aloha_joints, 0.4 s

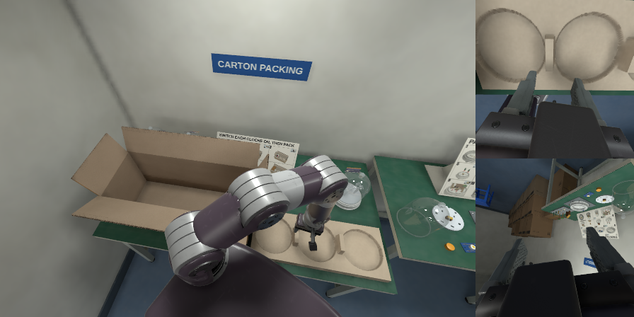R joints 88 -5 42 135 126 49 -12, 211 -491 476, 64 -52 -57, 43 85 -29, 94. L joints -31 59 31 78 -17 8 64, 409 -11 165, 8 0 -100, 28 -96 3, 56. Torso joints 898. Base. Head 35 52. Camera 4 40 1046, 50 35 -79, 57 -82 0
[-0.540, 1.035, 0.543, 1.359, -0.293, 0.136, 1.109, 0.60, 1.529, -0.095, 0.728, 2.348, 2.198, 0.861, -0.202, 1.00, 0.898, 0.000, 0.000, 0.000, 0.609, 0.909]

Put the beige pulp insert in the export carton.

[-0.555, 1.028, 0.765, 1.094, -0.599, 0.209, 1.554, 0.60, 1.529, -0.094, 0.728, 2.347, 2.198, 0.862, -0.202, 1.00, 0.898, 0.000, 0.000, 0.000, 0.607, 0.909]
